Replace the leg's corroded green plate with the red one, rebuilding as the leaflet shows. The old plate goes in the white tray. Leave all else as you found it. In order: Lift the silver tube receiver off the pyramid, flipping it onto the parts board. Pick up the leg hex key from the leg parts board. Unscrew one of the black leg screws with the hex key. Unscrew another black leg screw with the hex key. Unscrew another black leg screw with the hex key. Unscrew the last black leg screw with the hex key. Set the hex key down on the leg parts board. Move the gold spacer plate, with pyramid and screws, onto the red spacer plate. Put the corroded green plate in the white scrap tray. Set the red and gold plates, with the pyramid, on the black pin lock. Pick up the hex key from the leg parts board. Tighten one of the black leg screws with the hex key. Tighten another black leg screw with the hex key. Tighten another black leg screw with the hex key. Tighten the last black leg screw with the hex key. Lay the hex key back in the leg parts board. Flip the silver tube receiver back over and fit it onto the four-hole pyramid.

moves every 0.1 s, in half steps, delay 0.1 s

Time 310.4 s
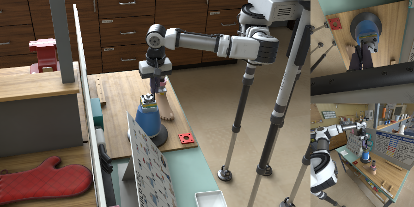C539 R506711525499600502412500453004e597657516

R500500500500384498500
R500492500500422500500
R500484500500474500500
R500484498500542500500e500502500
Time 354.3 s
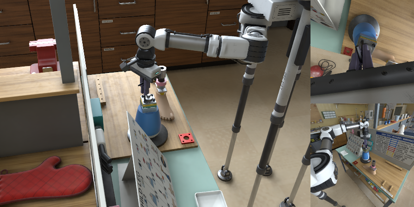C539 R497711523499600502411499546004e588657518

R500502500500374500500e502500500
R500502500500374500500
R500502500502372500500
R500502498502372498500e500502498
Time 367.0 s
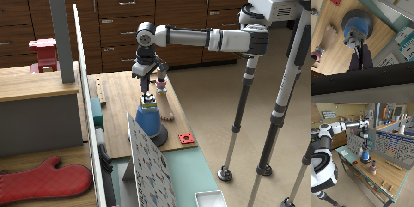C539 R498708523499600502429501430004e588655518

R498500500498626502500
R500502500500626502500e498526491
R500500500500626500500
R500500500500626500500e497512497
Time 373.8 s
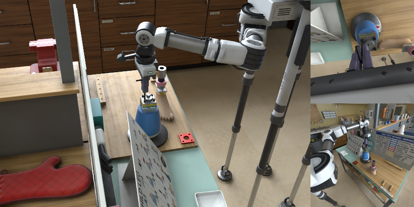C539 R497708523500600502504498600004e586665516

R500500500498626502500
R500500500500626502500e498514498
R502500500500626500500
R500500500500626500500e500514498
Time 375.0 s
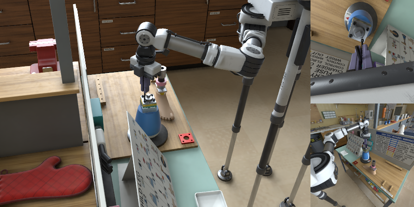C539 R497708523500600502559502419004e585671515

R500510500500518500500
R500512500
R500508500
hold
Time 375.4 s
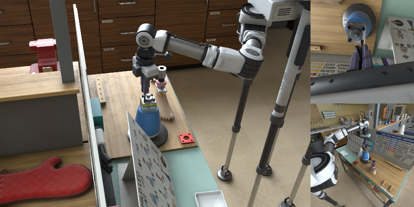C539 R497710523499600501548501412004e585672515

R500504500500500500500
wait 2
R500504500500452500500e502492500
R500504500500404500500
R500504500502376498500e504488501
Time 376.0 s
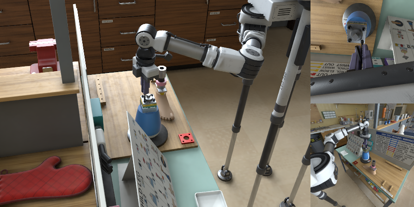C539 R497710523499600501564501423004e586671515

R500504500502372498500
R500504500502372498500e502482502
R500502500500372498500
R498502500500372498500e505482503
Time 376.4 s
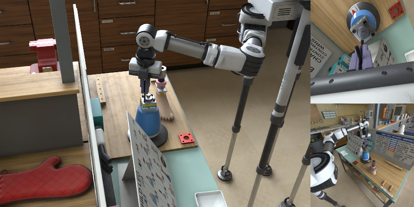C539 R497710523499600502600501510004e586668515

R498502500500372498500
R500502500500374498500e505482503
R500502500500374500500e505478503
R500502498502374500500
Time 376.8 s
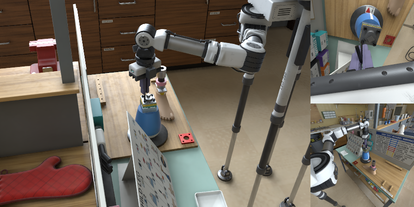C539 R497710523499600501557500582004e587665516

R500502498502374498500e503480505
R500502498502374498500
R500502500500374498500e498474508
R500502500500374498500
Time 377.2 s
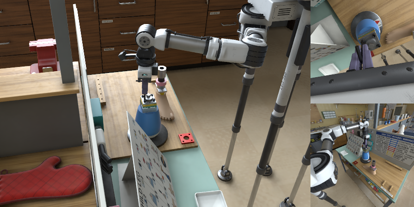C539 R497710523499600502484498599004e588661517

R500502500500374498500e500472508
R500502498500374498500
R500502498500374498500
R500502500502374500500e502498500
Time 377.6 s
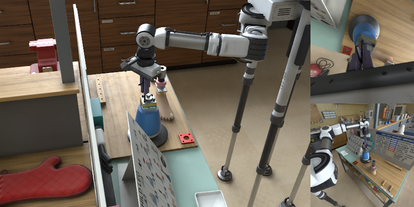C539 R497710523499600501414499551004e588656518

R500502500502374500500
R500502500502374498500e500506498
R500502500500382498500
R500502500500422498500
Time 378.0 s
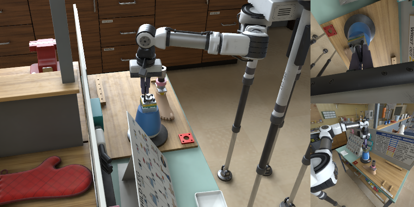C539 R497710523499600502409500459004e588656518

R500502500500468500500
hold
hold
R500496500
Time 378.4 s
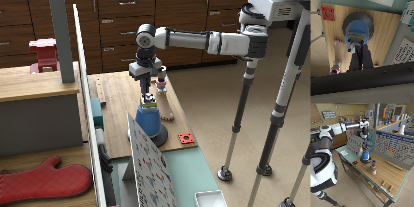C539 R497710523499600502416500446004e588656518

R500492500500508500500
R500488500500548500500
R500488500500592500500
R497494503498618502500e495520495
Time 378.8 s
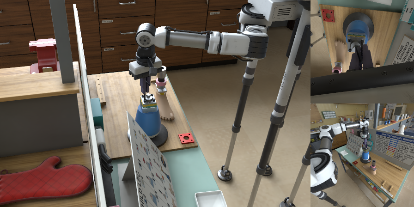C539 R498708523500600502403500474004e588658518

R496498507498622502500
R497500516498622502500
R496500520500622500500e493520496
R495500523500622500500e486516499
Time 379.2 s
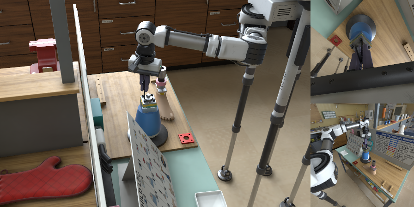C539 R497708526499600501416498555004e586662517

R494500525500622500500e488516499
R494500525500622500500e488520499
R493500523498622502500e488518499
R496500518498622502500e488518499
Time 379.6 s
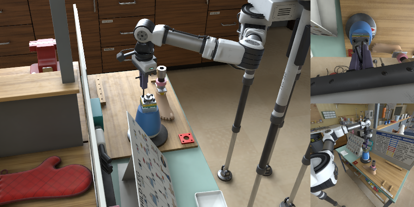C539 R496708530500600502485498599004e584666517

R497500512500622502500e492516498
R499502506500622500500e494516499
R500504502500624500500
R500506500498624502500e502506498
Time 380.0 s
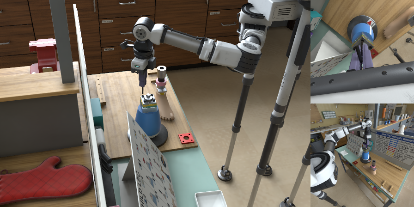C539 R495708532500600502556499583004e582669516

R500506500500622502500e504488501
R502504500500622502500
R502504500500622502500e500508498
R500506500498622502500
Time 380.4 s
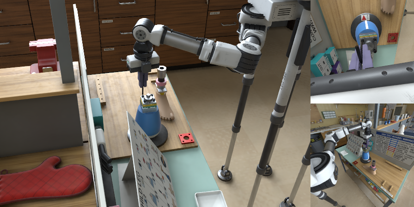C539 R495709532499600502599500513004e583670516

R500504500498622502500e500512498
R500502500500624500500e502494500
R500502498500624500500e506484501
R500500498500622502500
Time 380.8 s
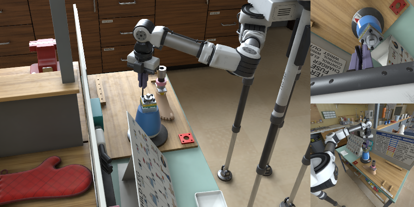C539 R495710532500600502568501427004e583669516

R502500500500614502500e500510498
R500500500500576500500
R500500500
R500500500500506500500
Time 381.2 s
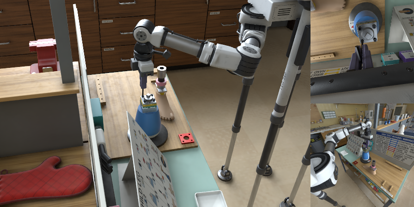C539 R496710532500600502520502402004e583671516

R500500500
hold
R500504500
R500510500
R500512500500476500500
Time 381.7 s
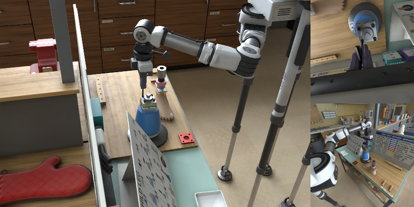C539 R496710532499600502520502402004e583671516

R500508500500434500500e502492500
R500504500500400500500e504486501
R500504500500386498500
R498504500500382498500e502486502
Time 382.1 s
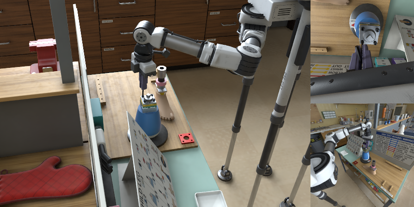C539 R496711532499600502569502428004e584670516

R498504500500382498500
R500504500500406500500e503482503
R500504500500450500500
hold
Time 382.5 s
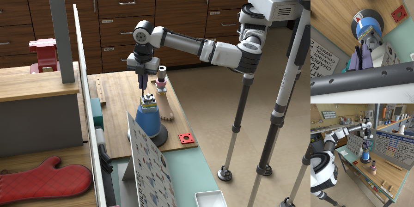C539 R496711532499600502598501482004e584667516

hold
R498504500500452500500
R498504500500404500500e502486502
R498504500500376498500
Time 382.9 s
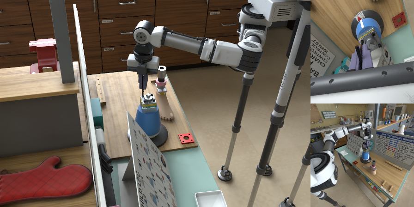C539 R496711532499600501599500512004e584666517

R498504500500374498500e505476505
R500504500500374500500
R500504500500374500500e507474506
R500502500502374498500
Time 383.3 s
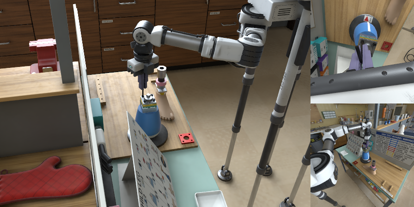C539 R496711532499600501564500577004e585661517

R498502498502374498500e502470509
R498502500500374498500
R500502500500374498500
R500502500500374500500e500500500
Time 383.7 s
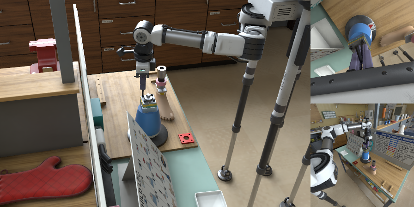C539 R495711532500600501482499598004e585656519

R500502498502374500500
R500502500502374500500e500504498
R500502500502374498500
R500502500500374498500
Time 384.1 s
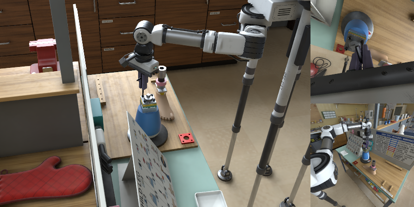C539 R496711532499600502409499540004e586656519

R500502500500376498500e500506498
R500502500500376498500
R500502500502374500500
R500502500500374500500e502474509
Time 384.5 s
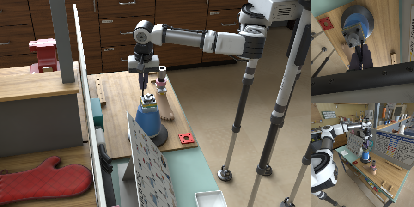C539 R496711532500600502410500457004e586656519

R500502500500382500500
R498494500500422498500
R498486500500474500500e498504500
R498484500500540500500e498526491
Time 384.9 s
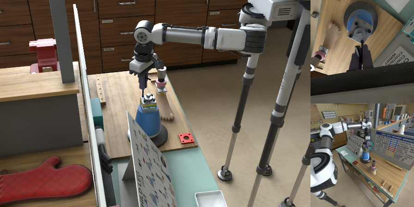C539 R496710532500600502446501416004e585653520

R500492500500590502500e499536487
R500498498500616502500e496532489
R500500500498620502500
R500500500498620500500e497524493
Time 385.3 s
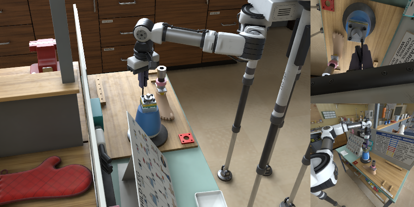C539 R495709532499600502408500461004e585659518

R500500502498620500500e492512498
R498500500500620500500e496508499
R500500500500622500500
R500502500500622500500e497520495
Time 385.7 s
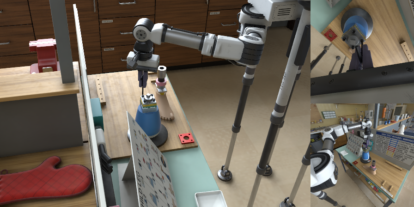C539 R495709532500600502409499541004e584662517

R500504500500614502500
R500504500498582502500
R500506500498544500500
R500510500500518500500
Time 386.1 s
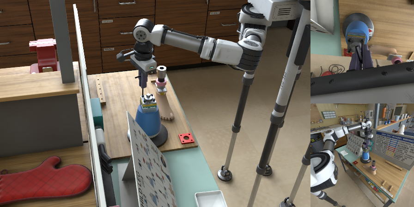C539 R495709532499600501456499590004e584666517

R500512500
R500510500
hold
hold
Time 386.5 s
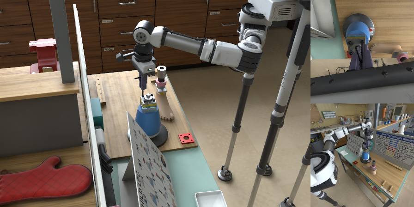C539 R495711532499600502459498591004e584667516

R500504500500452500500e503486503
R500504500500404500500
R500504500500376498500e505476505
R500504500502374498500
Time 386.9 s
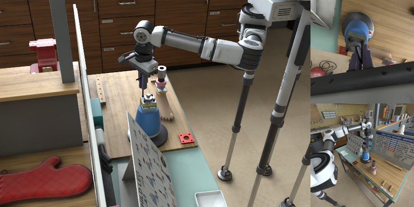C539 R496711532499600501420499559004e584664517

R500504500502374498500e505474505
R500504500500372500500
R500504500500372498500e505472507
R500502500500374498500
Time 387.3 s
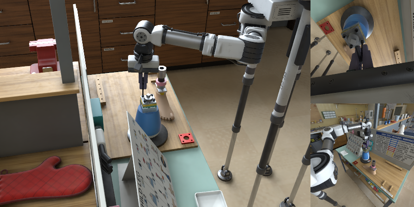C539 R496711532500600501406500467004e585659518

R500502500502374500500e504472509
R500502500500382500500
R500492500500422500500
R498484500500474500500
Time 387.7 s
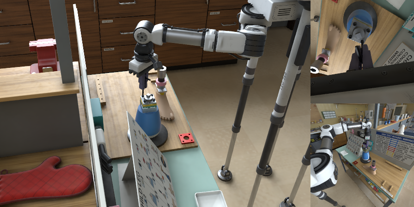C539 R496711532499600501445501417004e586654520

R498484500500542500500e500498500
R500494500500594500500e497514495
R500500500498620500500
R500502500498626502500e500530490
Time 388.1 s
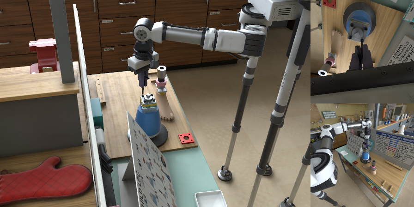C539 R496709532500600501407500463004e585657519

R500500500500626502500
R500500500500626500500e497524493
R498500500500626500500
R498500500498626500500e495520497
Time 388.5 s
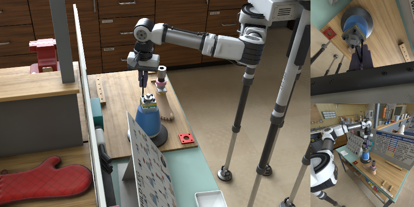C539 R495709532500600502407499538004e584662517

R500500500498626502500
R500500500498626502500e499520496
R500500500500626500500
R500500500500626500500e497516497
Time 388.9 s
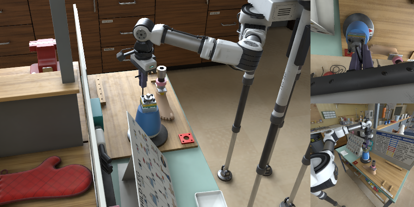C539 R495709532500600502479498598004e583666516

R500500502500626500500
R500500500498626502500e498514498
R500502500498626502500
R500500500500626502500e502496500
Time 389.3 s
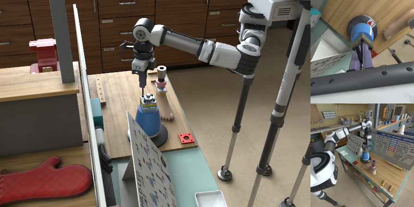C539 R495709532499600501552499585004e583670516

R500500502500626500500e503484503
R502498500500626502500
R502500500500626502500e500508498
R500502500500626502500
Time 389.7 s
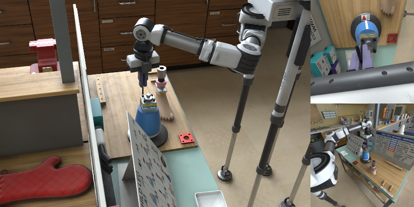C539 R496709532499600502600501504004e583670516

R500500500498626502500e500488502
R500500500498628502500e504488501
R500500498498626502500e502494500
R500504500500620500500
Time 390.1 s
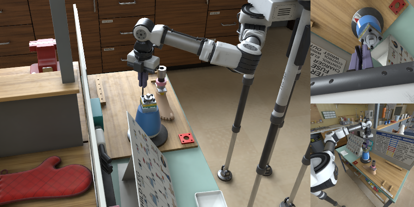C539 R496709532499600501568501426004e583669516

R500506500500586500500e500512498
R500506500500548500500
R500508500
R500512500
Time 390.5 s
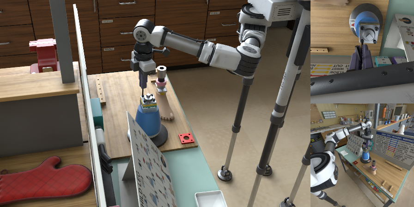C539 R496710532499600501542501409004e583671516

R500510500500500500500
hold
hold
R500504500500452500500
R500504500500402500500e504488501
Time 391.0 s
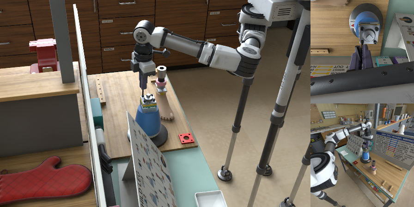C539 R496711532499600501543501410004e583671516

R500504500502374498500
R498504500502372498500e503480503
R498504500500370498500
R498504500500370498500e505478503
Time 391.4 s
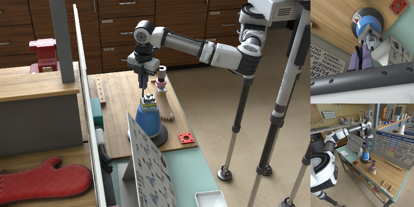C539 R496711532500600502598501482004e584668516

R500504500500370500500
R500504500500370500500e505478503
R500504500500370498500e503476505
R498504500502370498500
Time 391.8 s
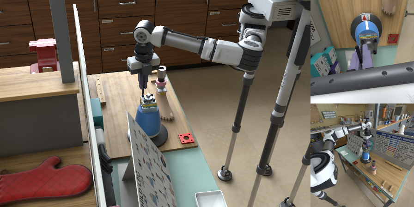C539 R496711532499600501577500564004e585663517

R498502498502370498500e503476507
R500502498502370498500
R500502498500372498500e504470509
R500502500500372498500
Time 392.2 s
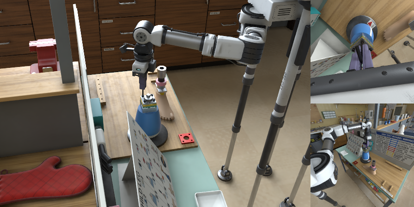C539 R495711532499600502498498600004e585659518

R500502500500372498500
R500502500500372498500e498496502
R500502500500372498500
R500502500500372498500e500500500
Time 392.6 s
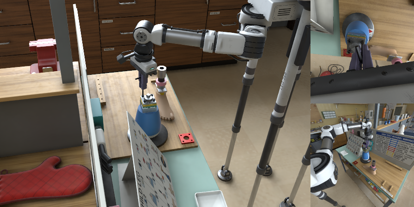C539 R495711532500600501429499570004e585656519

R500502500502372500500
R500502500502374500500
R500502500502374500500e501508496
R500502500500372498500
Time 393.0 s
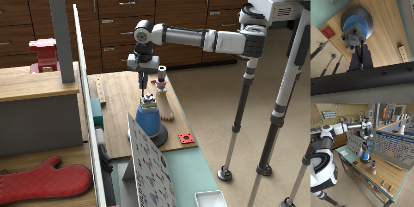C539 R496711532499600502400499491004e586656519

R500502500500372498500
R500500500500380498500e502478509
R500492500500422500500
R500484500500474500500
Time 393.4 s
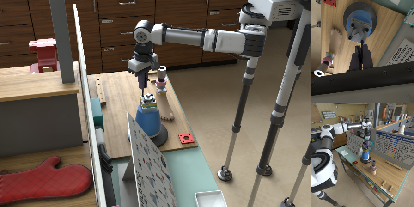C539 R496711532500600502441501420004e586653520

R500484500500542502500
R500492500500592502500e497518493
R498500498500620500500e496526491
R498502500498626500500
